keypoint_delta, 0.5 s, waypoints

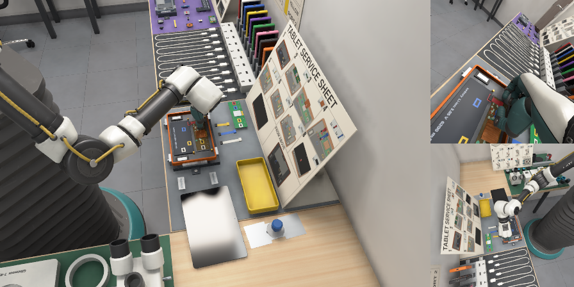R -67 756 723, 0 100 0, -18 0 98, 7, tips 17 31 106, 18 63 108, 6 44 74, -10 40 66, -22 40 59. Base. Camera 1541, -1 77 64, 100 2 0

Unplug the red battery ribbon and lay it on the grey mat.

R501508500498499508500499495t500505500i500495500m501500499r500500500l500500500 B500500500
